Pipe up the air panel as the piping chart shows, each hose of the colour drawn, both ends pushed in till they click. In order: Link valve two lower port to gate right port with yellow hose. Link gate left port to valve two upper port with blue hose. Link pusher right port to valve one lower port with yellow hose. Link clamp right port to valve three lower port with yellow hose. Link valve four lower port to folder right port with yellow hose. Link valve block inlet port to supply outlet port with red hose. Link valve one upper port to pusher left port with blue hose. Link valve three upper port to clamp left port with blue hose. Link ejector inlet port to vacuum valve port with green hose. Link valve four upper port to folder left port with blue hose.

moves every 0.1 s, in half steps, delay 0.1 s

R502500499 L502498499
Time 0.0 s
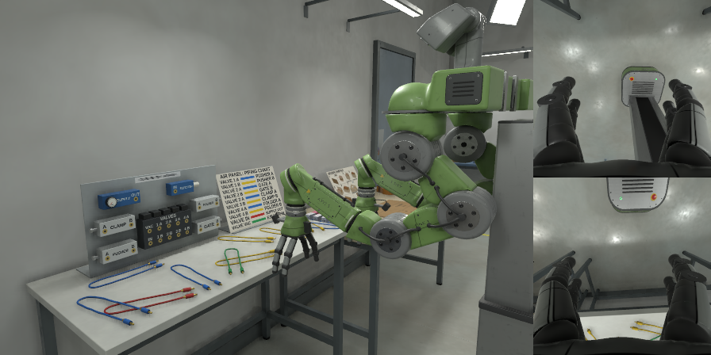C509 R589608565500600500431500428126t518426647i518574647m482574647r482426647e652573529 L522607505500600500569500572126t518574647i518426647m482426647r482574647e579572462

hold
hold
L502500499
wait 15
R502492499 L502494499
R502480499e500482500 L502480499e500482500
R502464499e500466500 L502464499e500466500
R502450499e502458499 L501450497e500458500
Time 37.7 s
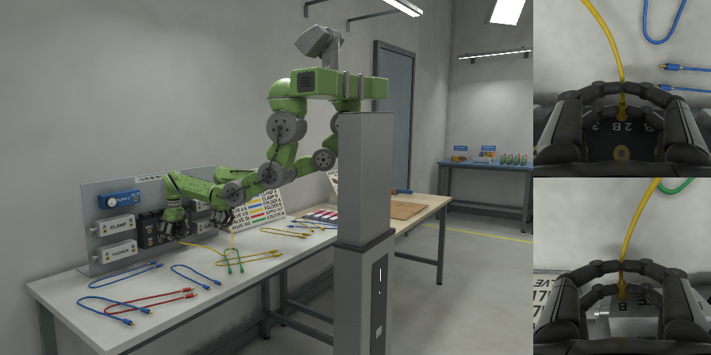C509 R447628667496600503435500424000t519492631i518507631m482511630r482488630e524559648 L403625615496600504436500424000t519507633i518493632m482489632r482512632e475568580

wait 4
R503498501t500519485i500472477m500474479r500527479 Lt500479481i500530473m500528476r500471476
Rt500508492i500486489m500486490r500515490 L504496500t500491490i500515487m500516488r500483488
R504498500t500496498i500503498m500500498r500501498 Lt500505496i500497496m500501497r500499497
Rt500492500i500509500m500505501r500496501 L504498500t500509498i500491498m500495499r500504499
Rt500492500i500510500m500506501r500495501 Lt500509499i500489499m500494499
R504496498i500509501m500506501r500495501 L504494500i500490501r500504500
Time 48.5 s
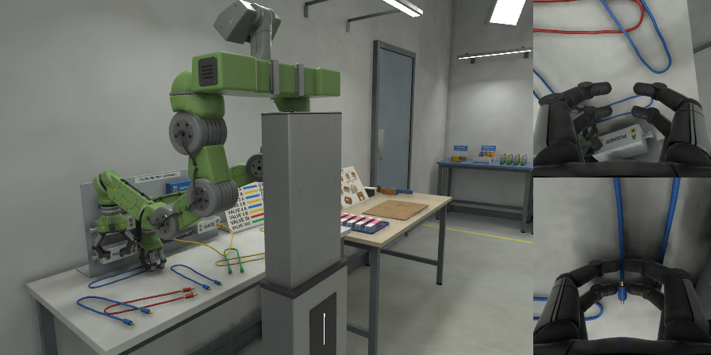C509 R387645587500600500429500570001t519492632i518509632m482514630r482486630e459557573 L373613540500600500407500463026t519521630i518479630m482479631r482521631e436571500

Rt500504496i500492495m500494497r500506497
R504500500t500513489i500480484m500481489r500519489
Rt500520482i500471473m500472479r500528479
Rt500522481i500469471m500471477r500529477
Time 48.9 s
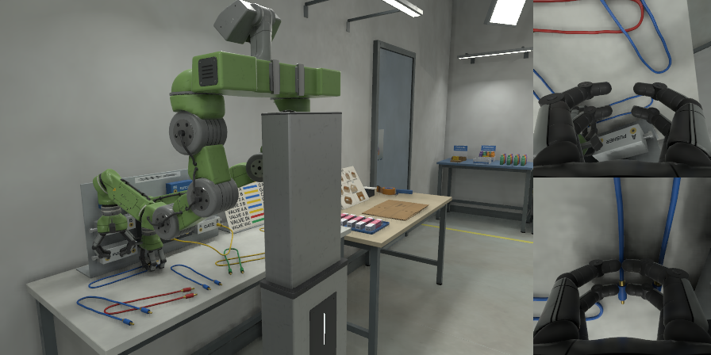C509 R387645587500600500429500570000t519492631i518508631m482511629r482488629e459557573 L373613540500600500407500463026t519521630i518479630m482479631r482521631e436571500

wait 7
R504496500
R506490499
R510478493
R518466482500498500500
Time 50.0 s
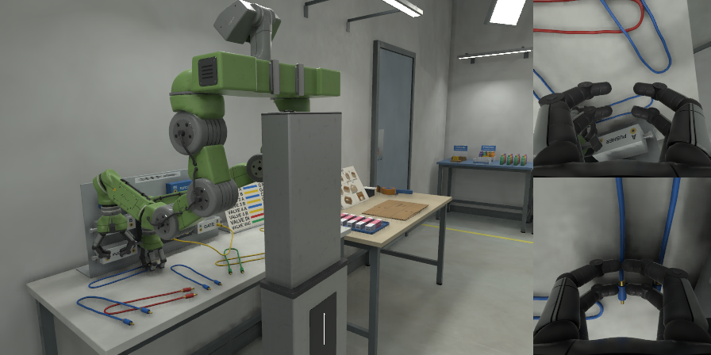C509 R388644587500600500429500570000t519492631i518508631m482511629r482488630e461558573 L373613540500600500407500463026t519521630i518479630m482479631r482521631e436571500

R531460472500490500500e545526483
R545458460500480500500
R557462452500472500500
R561466448499464498500
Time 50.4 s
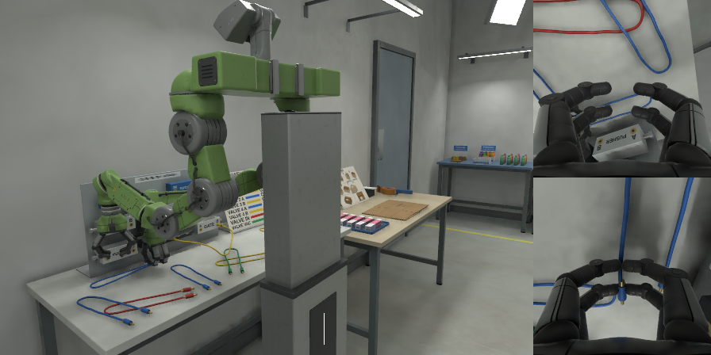C509 R394636580499600501422499563000t519492631i518508631m482511629r482488629e473564568 L373613540500600500407500463026t519521630i518479630m482479631r482521631e436571500

R563470447499460498500
R561472448499460498500
R561472448499460498500
R561472448499458498500
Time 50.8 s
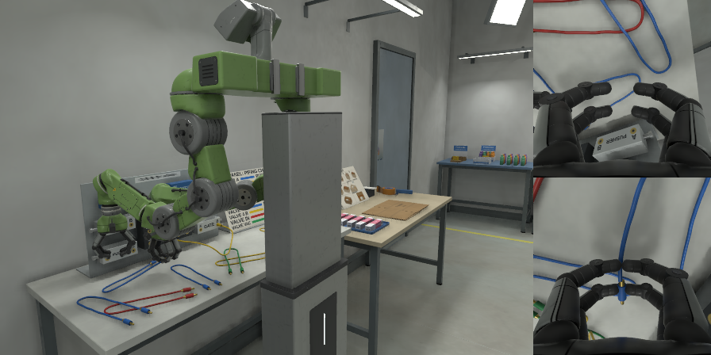C509 R407629569499600501408499539000t519492631i518508631m482511629r482488629e487568563 L373613540500600500407500463026t519521630i518479630m482479631r482521631e436571500

R565474451499456498500 L505498502
R569480455498452496500 L511500508
R576488461500448496500 L524504522501498502500
R583496469501444497500 L539510539500496500500
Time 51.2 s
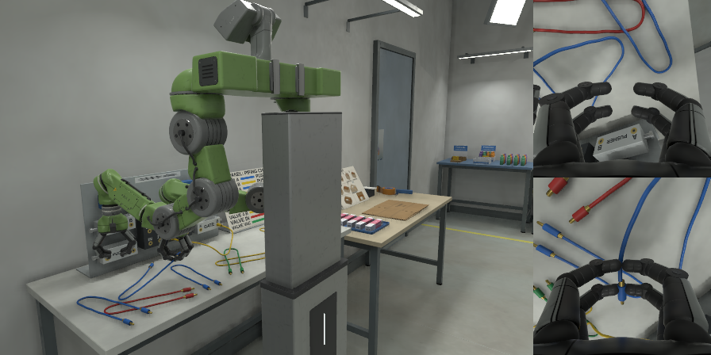C509 R419625561499600500401499511000t519492631i518508631m482511629r482488629e497569561 L373613540500600500407500463026t519521630i518479630m482479631r482521631e436571500

R586500471499442498500 L551512551498494501500
R584502472499442498500 L556514555500494500500
R583502473499442498500 L556514555500496500500
R583502473499442498500e569510504 L553514554500496500500
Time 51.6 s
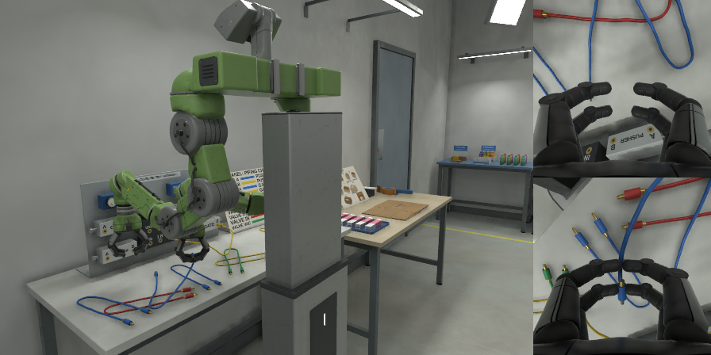C509 R436624554499600500405499470000t519492631i518508631m482511629r482488629e513572560 L383616550500600499409499459026t519521630i518479630m482479631r482521631e440571502

R571502477499450498500e559508507 L546514549502496499500
R553502481501464497500e541506507 L535510536502496499500
R531500487501478497500 L522504523
R513502496 L511502508
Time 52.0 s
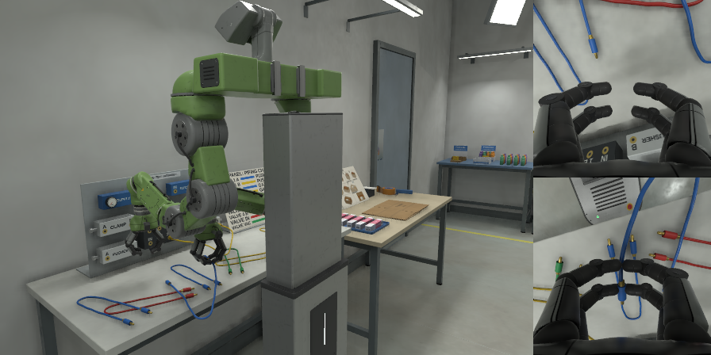C509 R451624550499600500421499439000t519492631i518508631m482511629r482488629e527573562 L392618561500600499410499457026t519521630i518479630m482479631r482521631e442572505

R504502498499498498500
hold
L502498499
hold
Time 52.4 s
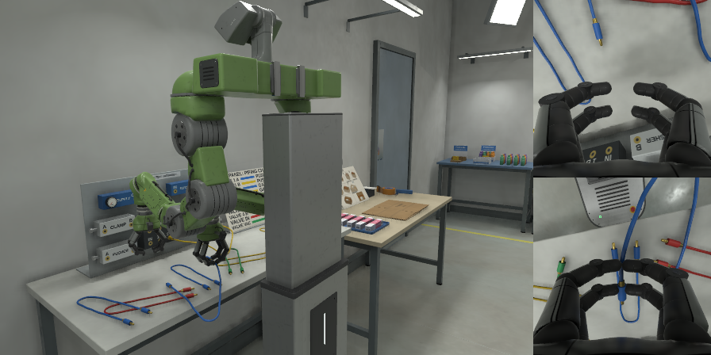C509 R452625549500600500423500436000t519492631i518508631m482511629r482488629e528573562 L393619562500600499410500456026t519521630i518479630m482479631r482521631e442572505

hold
R503498496 L502498499
hold
hold
hold
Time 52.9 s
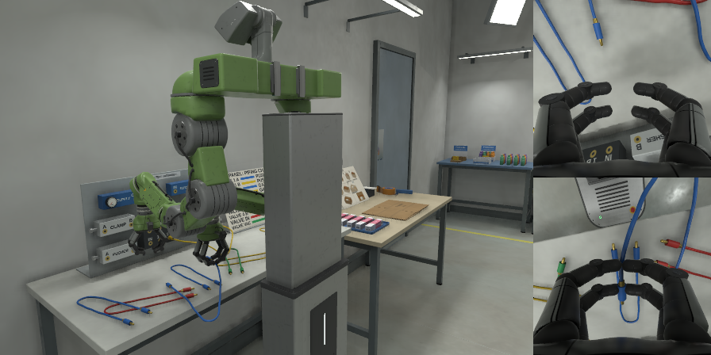C509 R452624549500600500423500436000t519492631i518508631m482511629r482488629e528573562 L393619562500600500410500457026t519521630i518479630m482479631r482521631e442572505

R494500514 L513504489500492500500
R486500531 L524510481500482500500
R477498549500502500500 L538518473500474500500
R472498562 L547524464500466500500
